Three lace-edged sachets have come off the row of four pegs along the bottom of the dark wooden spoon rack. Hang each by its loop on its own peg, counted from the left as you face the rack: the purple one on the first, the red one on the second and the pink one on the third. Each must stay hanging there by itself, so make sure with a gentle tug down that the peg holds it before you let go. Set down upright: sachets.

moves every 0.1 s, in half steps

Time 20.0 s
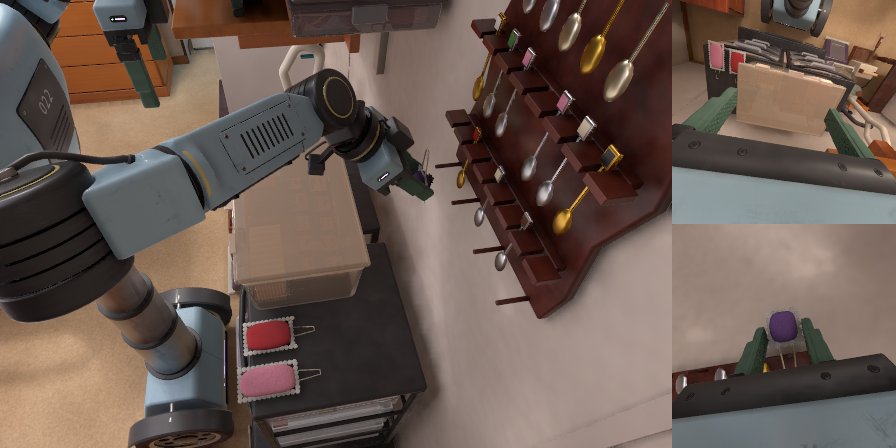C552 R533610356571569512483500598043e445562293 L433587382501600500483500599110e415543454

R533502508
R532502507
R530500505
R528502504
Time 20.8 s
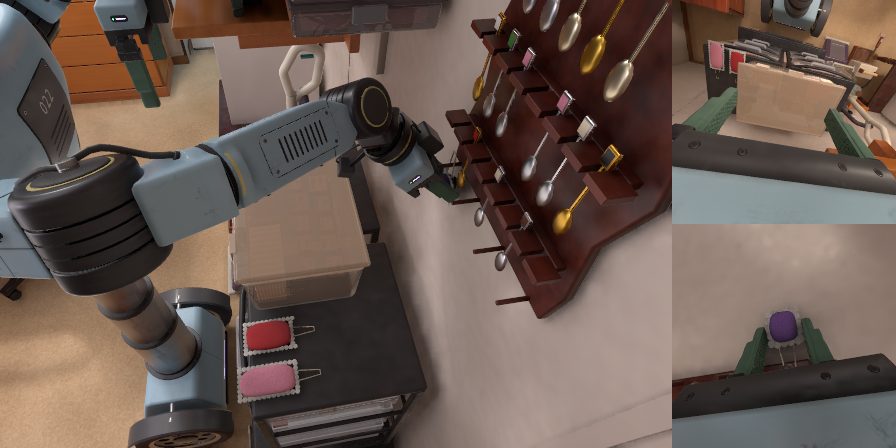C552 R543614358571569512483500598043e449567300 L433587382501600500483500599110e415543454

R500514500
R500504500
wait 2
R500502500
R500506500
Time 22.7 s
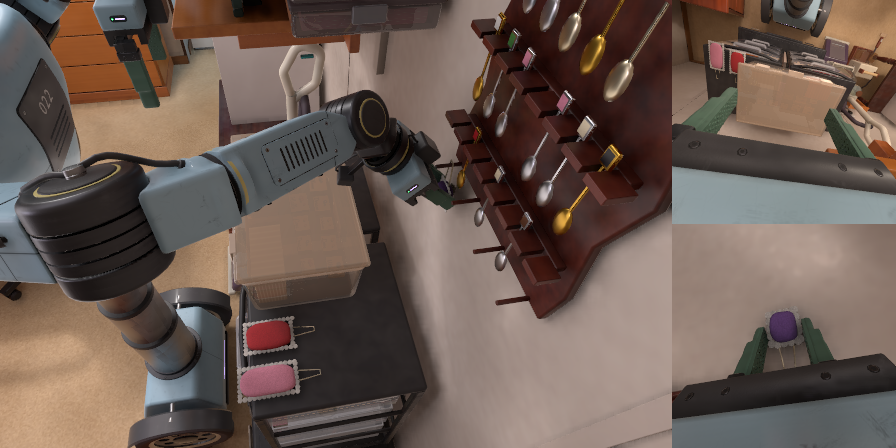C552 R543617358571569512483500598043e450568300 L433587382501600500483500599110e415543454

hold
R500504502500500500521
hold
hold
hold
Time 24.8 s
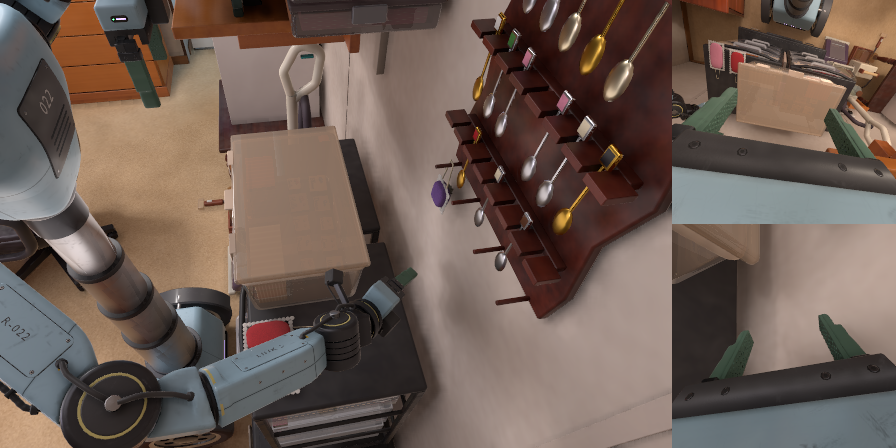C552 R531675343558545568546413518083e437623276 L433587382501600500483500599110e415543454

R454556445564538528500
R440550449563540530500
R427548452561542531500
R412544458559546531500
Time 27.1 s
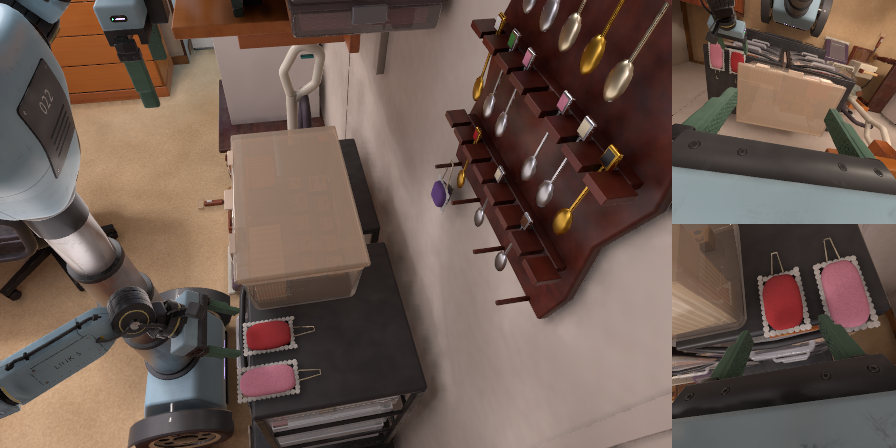C552 R451703331571570511516500401083e351661281 L433587382501600500483500599110e415543454

hold
hold
hold
R512510499
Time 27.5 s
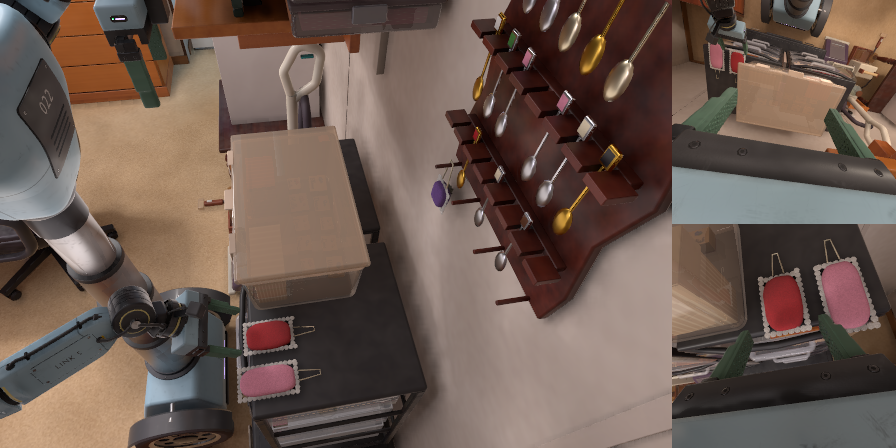C552 R451703331571570511516500401083e352661281 L433587382501600500483500599110e415543454

R523522501
R523528503
R519528504502500500500
R515528503e509508512
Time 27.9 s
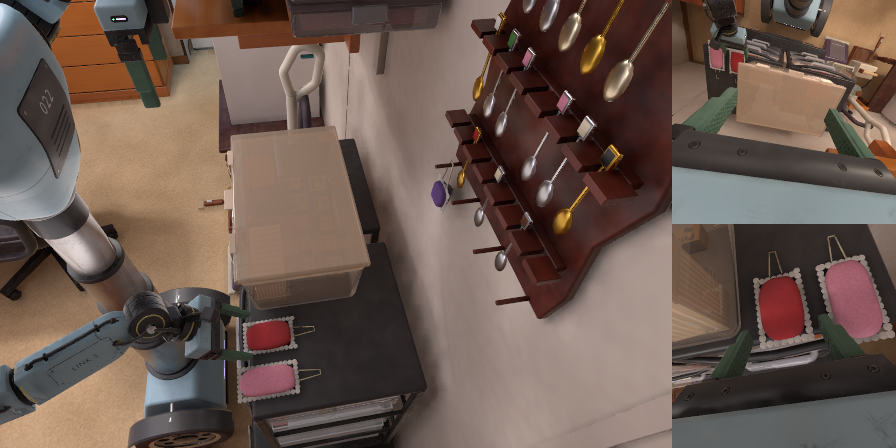C552 R456709332571569512516500401083e356663282 L433587382501600500483500599110e415543454

R513526501e507508513
R506516501e504506507
R502506501e502502501
hold
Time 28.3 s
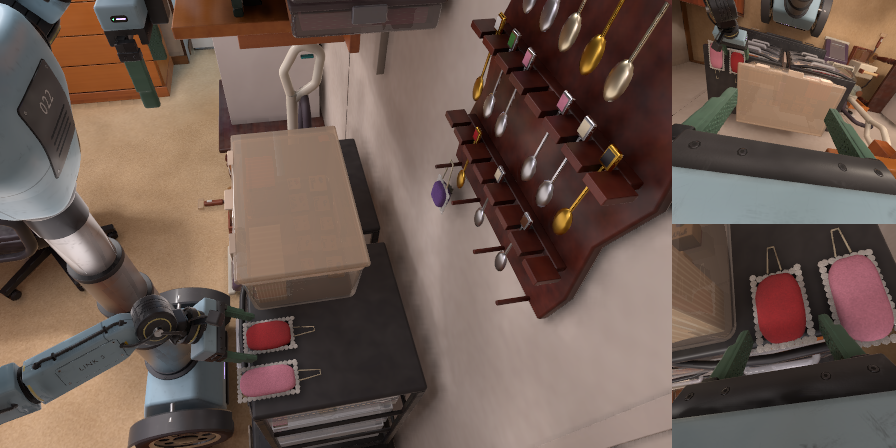C552 R458712332571569512516500401083e357664284 L433587382501600500483500599110e415543454

R500500500500500500472
hold
hold
hold
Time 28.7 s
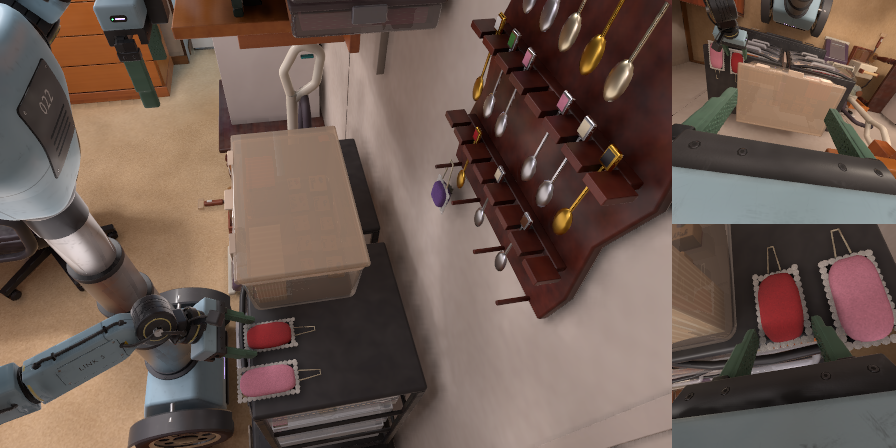C552 R458711332571569512516500401063e357664284 L433587382501600500483500599110e415543454

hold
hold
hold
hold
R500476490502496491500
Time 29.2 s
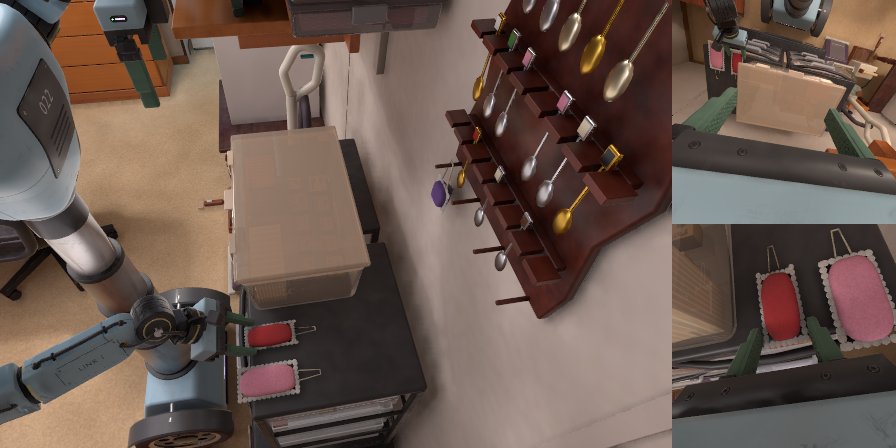C552 R458711332571569512516500401056e357664284 L433587382501600500483500599110e415543454

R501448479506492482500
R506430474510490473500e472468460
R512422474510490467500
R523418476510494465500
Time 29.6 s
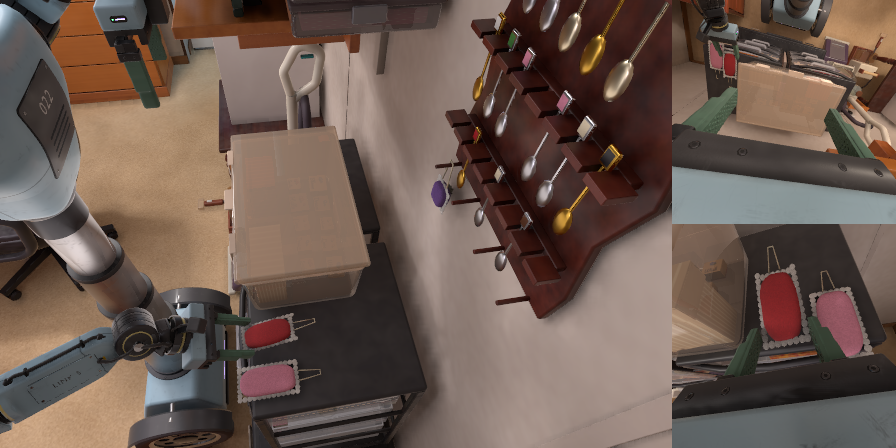C552 R459698327582554521523502403059e351658276 L433587382501600500483500599110e415543454

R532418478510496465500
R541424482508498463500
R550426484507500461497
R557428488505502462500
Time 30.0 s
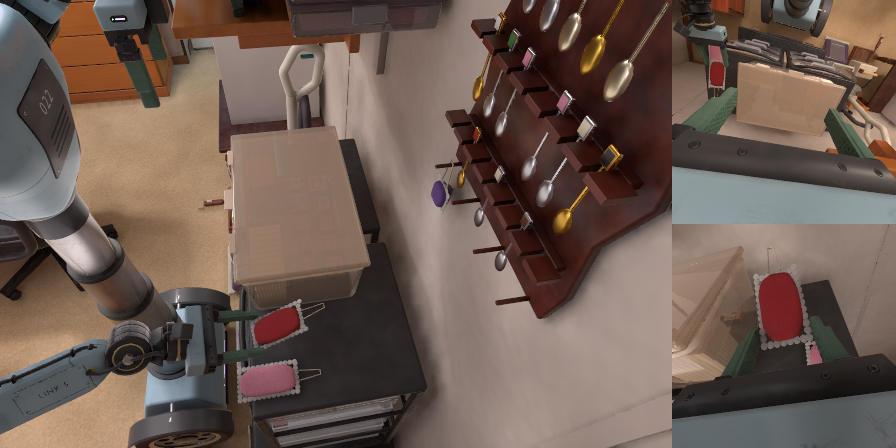C552 R467681322593529525525501403064e350657276 L433587382501600500483500599110e415543454

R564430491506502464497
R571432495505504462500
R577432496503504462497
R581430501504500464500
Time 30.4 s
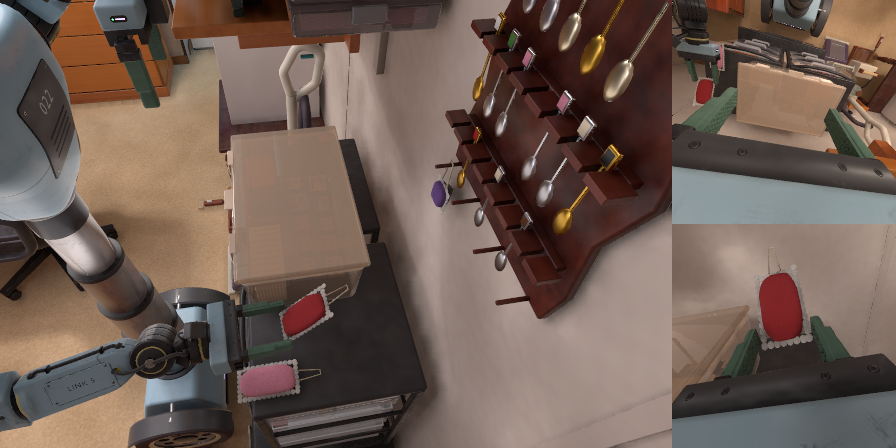C552 R482666321597501523523497403064e357665286 L433587382501600500483500599110e415543454

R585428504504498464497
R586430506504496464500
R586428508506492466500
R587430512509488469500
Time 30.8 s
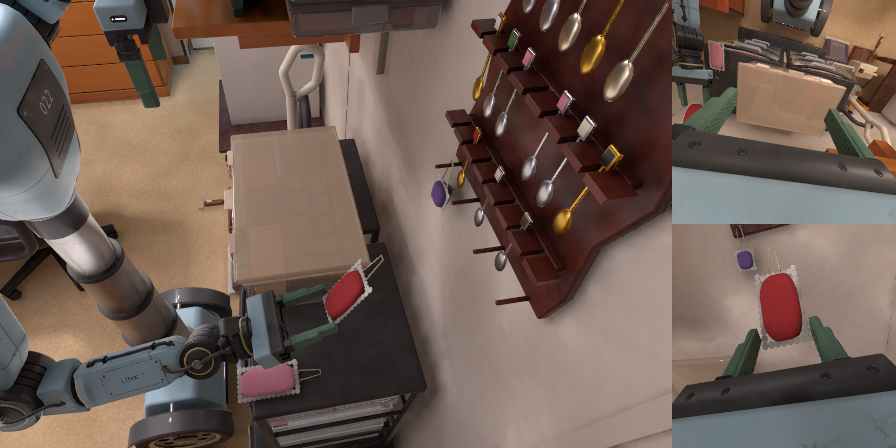C552 R501650322593474526526494404062e377671295 L433587382501600500483500599110e415543454

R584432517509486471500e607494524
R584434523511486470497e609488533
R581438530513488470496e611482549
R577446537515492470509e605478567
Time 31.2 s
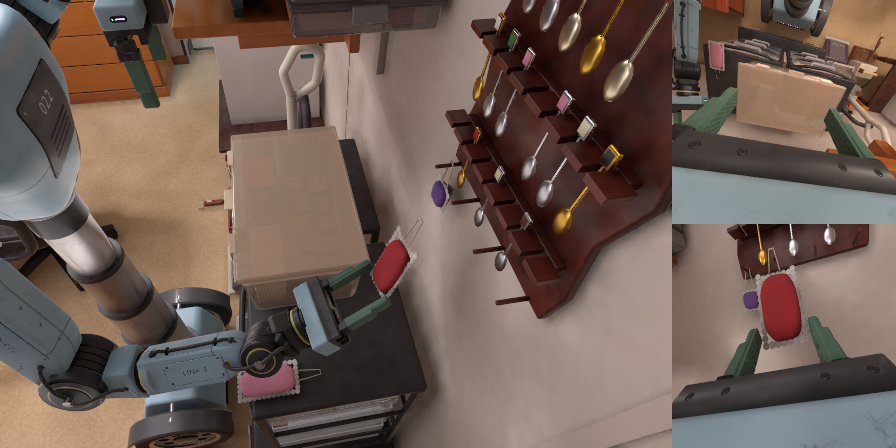C552 R520636327581452532534496406059e400669302 L433587382501600500483500599110e415543454

R568454541518494471497
R550470537515498478500
R532482531511500485500
R516492517506502492500
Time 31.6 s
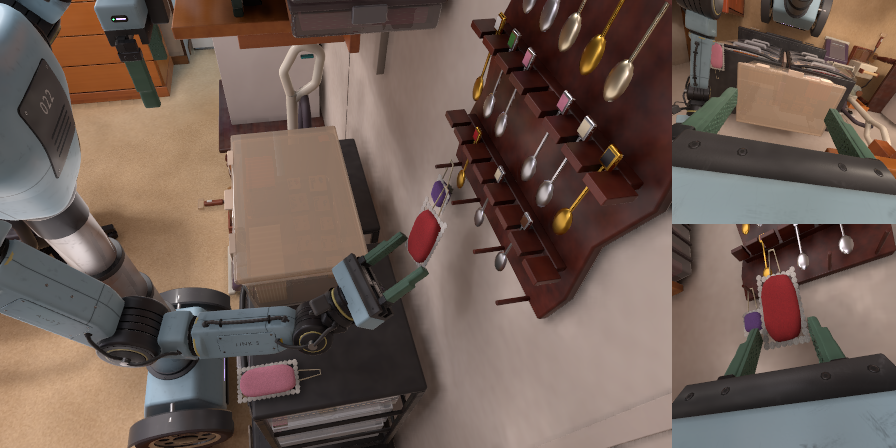C552 R531629336571435528536500407058e417663317 L433587382501600500483500599110e415543454

hold
hold
hold
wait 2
R498500500
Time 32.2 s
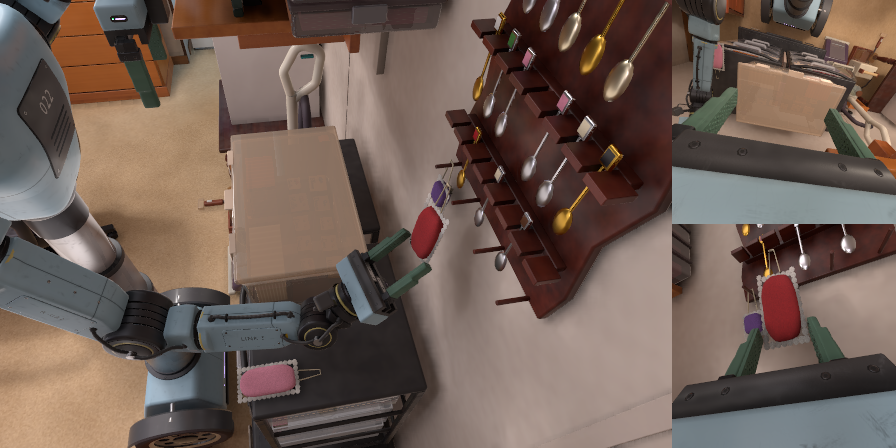C552 R532628336570434527536500407057e418662318 L433587382501600500483500599110e415543454

R498500499
hold
hold
hold
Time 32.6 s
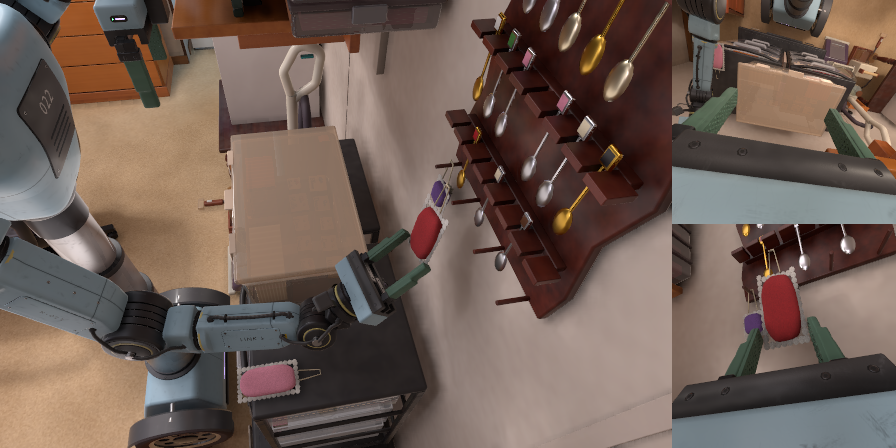C552 R531628336570434527536500407057e418662318 L433587382501600500483500599110e415543454

R515498501
R531496501
R537498501
R534502504
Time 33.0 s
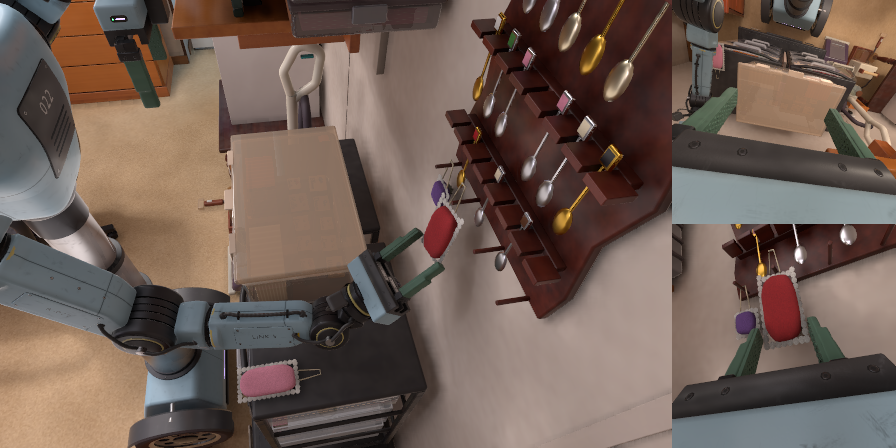C552 R537628336570434527536500407057e423658319 L433587382501600500483500599110e415543454

R532504505
R528506504
R517514502
R506522501
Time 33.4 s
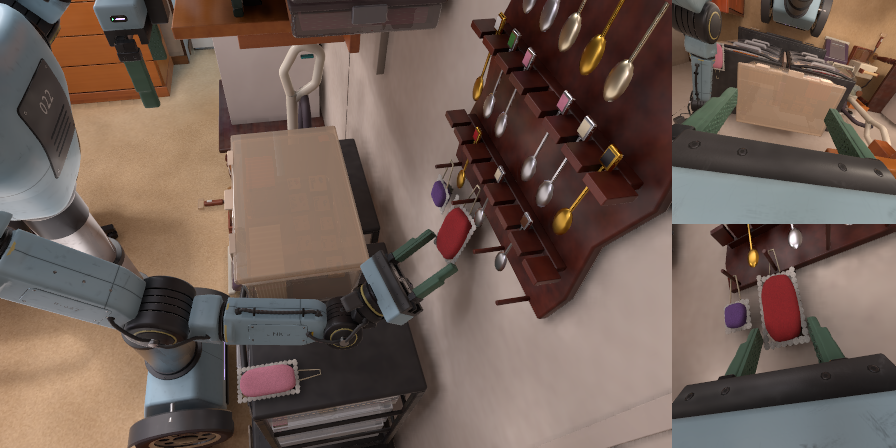C552 R542631337570434527536500407057e430653320 L433587382501600500483500599110e415543454

hold
R500504500
hold
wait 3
R500502500
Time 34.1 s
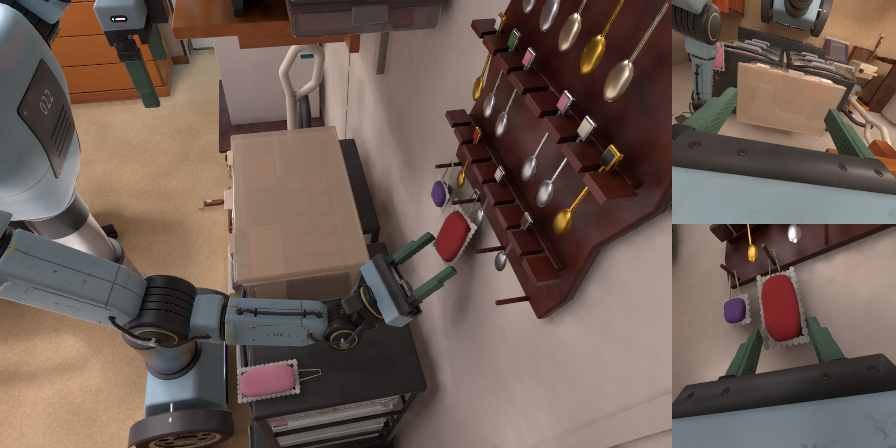C552 R542632337570434527536500407057e430653320 L433587382501600500483500599110e415543454

R500506500
R500508500
R500508500
R500508500
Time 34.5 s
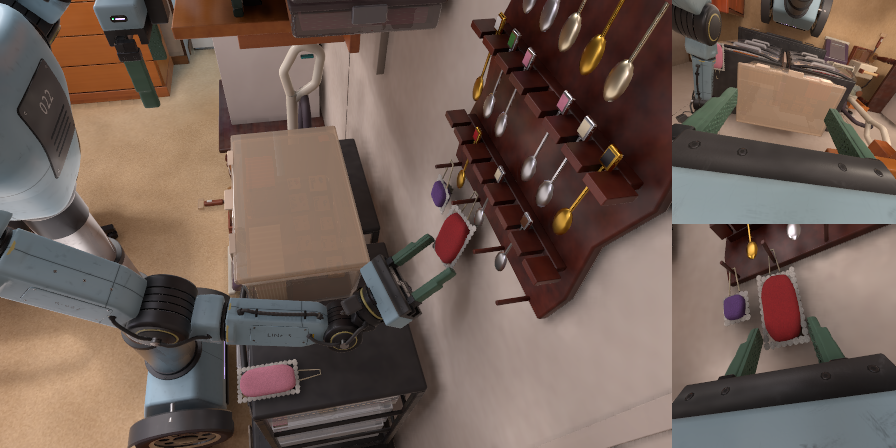C552 R542633337570434527536500407057e431652320 L433587382501600500483500599110e415543454

R500510500
R502512500
R500500500
hold
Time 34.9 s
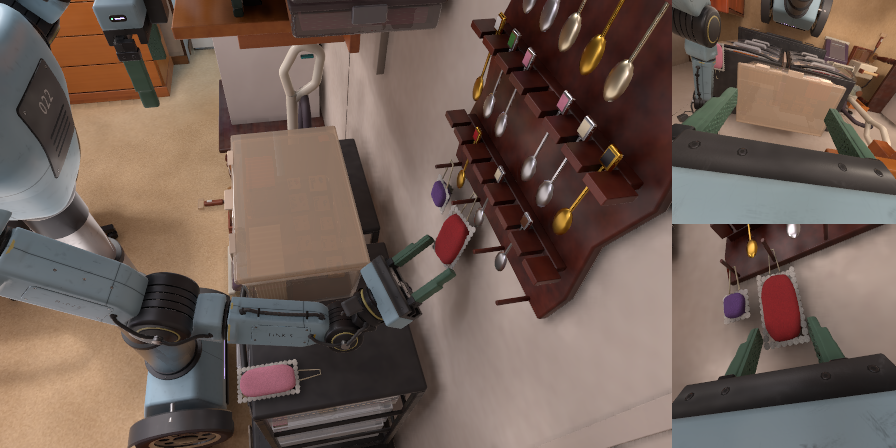C552 R542634338570434527536500407057e431652320 L433587382501600500483500599110e415543454

hold
hold
R500498500500500500497
R500498500500500500496
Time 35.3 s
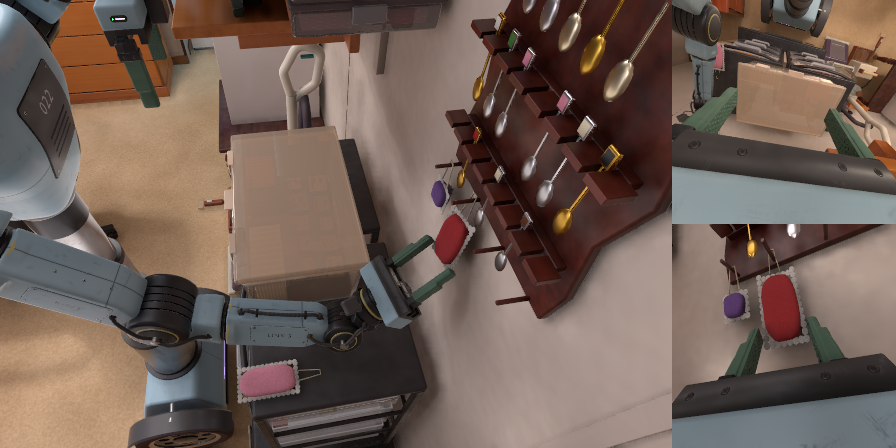C552 R542634337570434527536500407057e431652320 L433587382501600500483500599110e415543454

R502500500500500500509
R502502500500500500497
R500504500
hold
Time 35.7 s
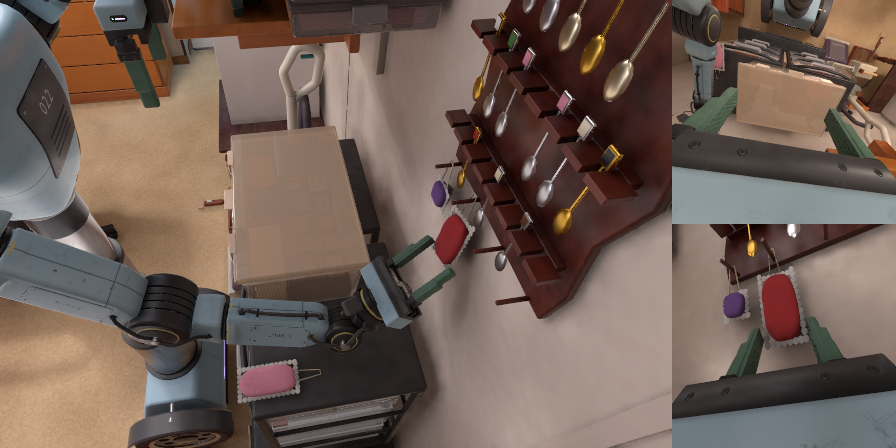C552 R542634338570434527536500407055e431652320 L433587382501600500483500599110e415543454

hold
hold
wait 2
R500504498500500500529
hold
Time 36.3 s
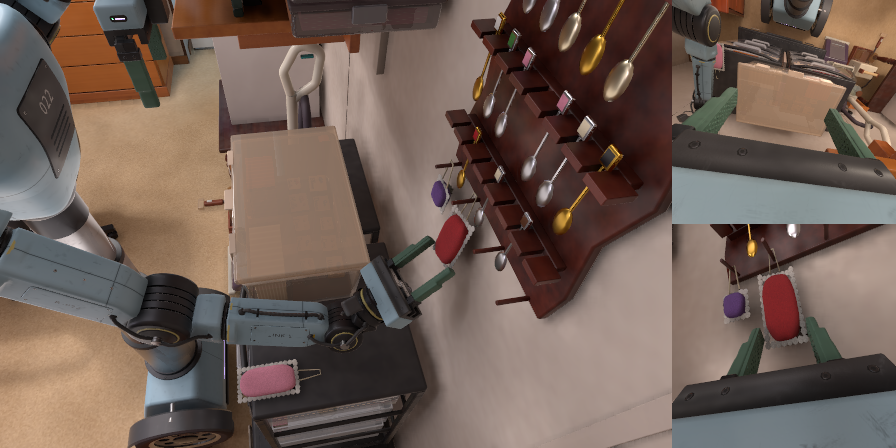C552 R542634337570434527536500407061e431652320 L433587382501600500483500599110e415543454

hold
hold
hold
hold
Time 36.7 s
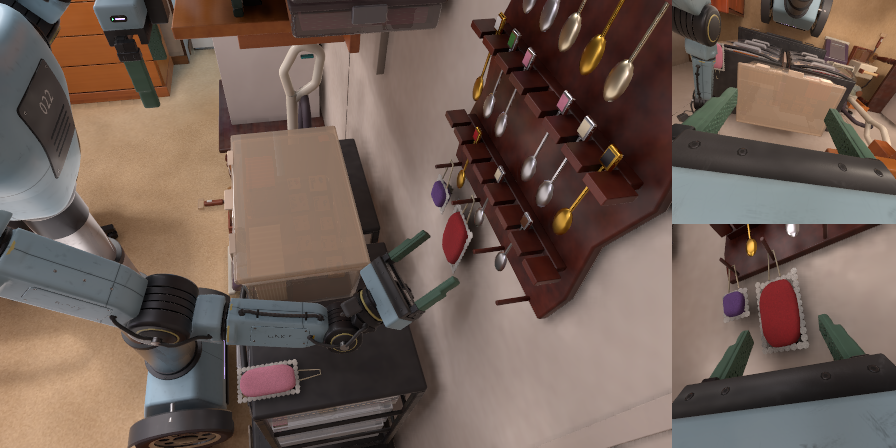C552 R542634337570434527536500407083e431652320 L433587382501600500483500599110e415543454

hold
hold
hold
hold
R472502494
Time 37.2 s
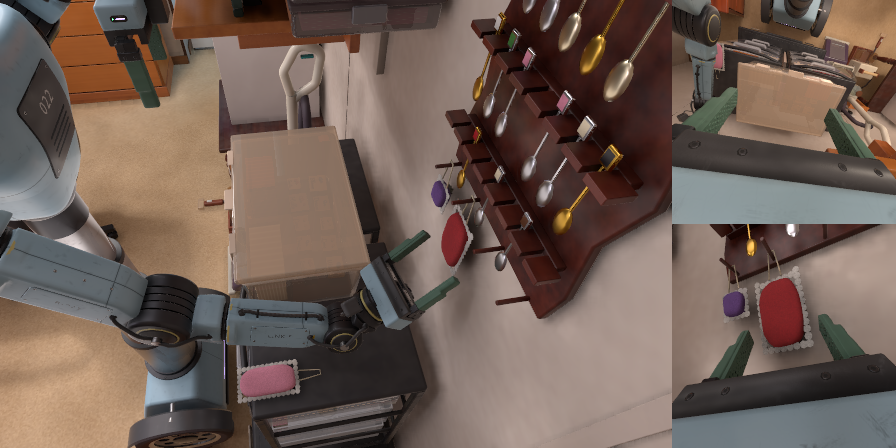C552 R542634337570434527536500407083e431652320 L433587382501600500483500599110e415543454

R441506487499500504500
R417518481497502511500
R407526473494504518500
R408536469492506525500
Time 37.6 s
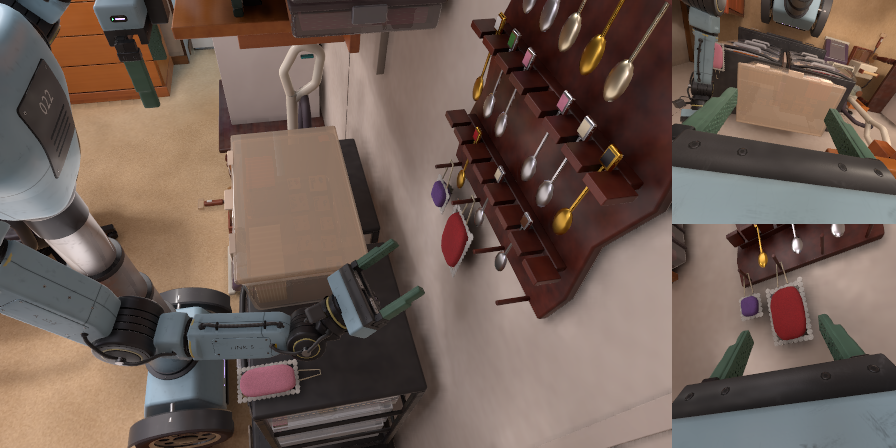C552 R526638333576441527534500406083e410666315 L433587382501600500483500599110e415543454

R414542467490508527500
R422546467489508530500
R428548468489506531500
R433548469492506533500
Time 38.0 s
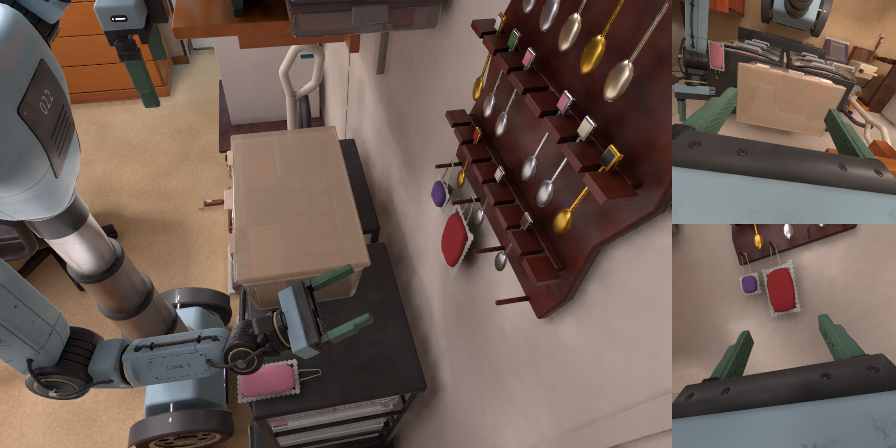C552 R509648325589462527529500404083e386672304 L433587382501600500483500599110e415543454

R435550470492506533500
R436550472490506533500
R438550474490506533500
R439550476492506535500
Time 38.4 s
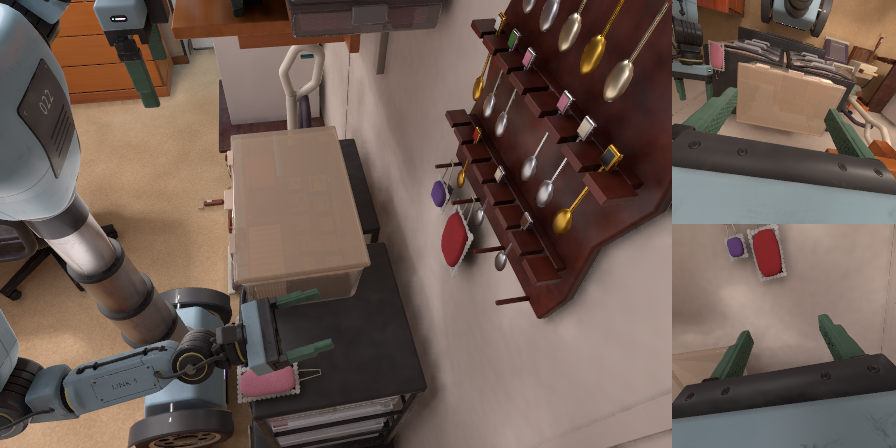C552 R495659319596488524524500403083e369669289 L433587382501600500483500599110e415543454

R439550478492504535500
R439552478492504535500e453462443
R439554478492504535500e455462451
R440552480492504535500e464460453
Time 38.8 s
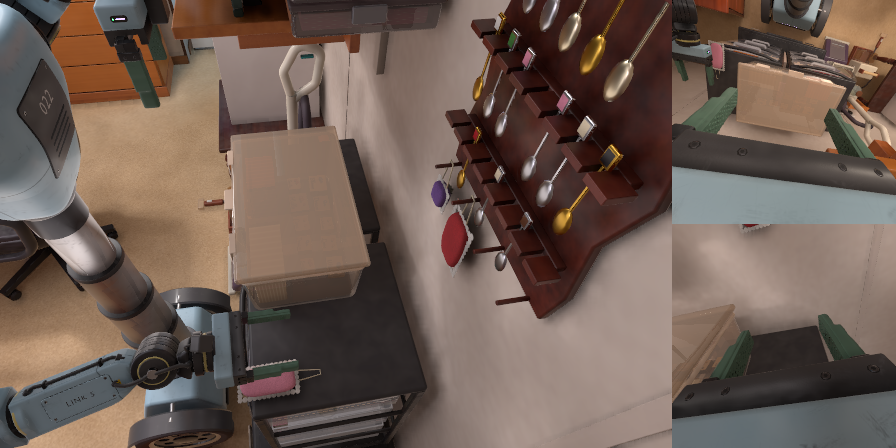C552 R481670314597515520521500402083e358660276 L433587382501600500483500599110e415543454

R440554480492504535500e470458454
R440556482494504534500e477460456
R440558484494504534500
R443562485492504535500
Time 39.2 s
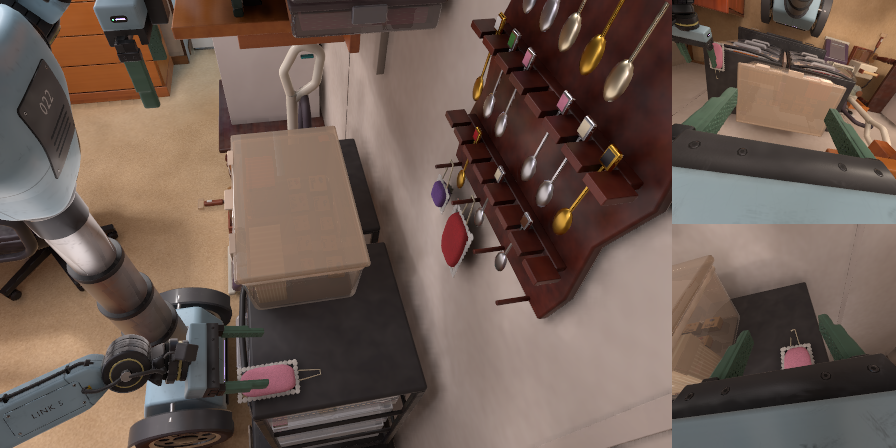C552 R468682310590540516518500402083e353652267 L433587382501600500483500599110e415543454

R445564486492504535500
R452570487494504534500
R459574491496502534500
R470566495496500528500e515498494
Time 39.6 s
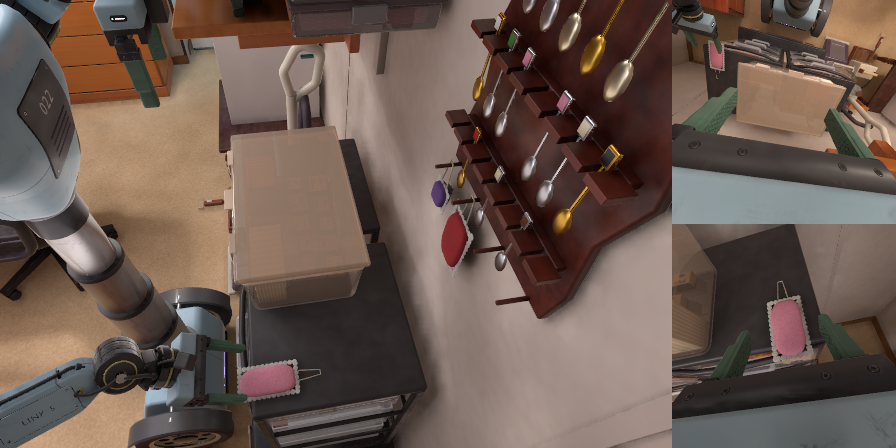C552 R458697308577562512515500401083e354647261 L433587382501600500483500599110e415543454

R483552498496500519500e513506503
R494530501e511506502
R498510500499500502500
hold
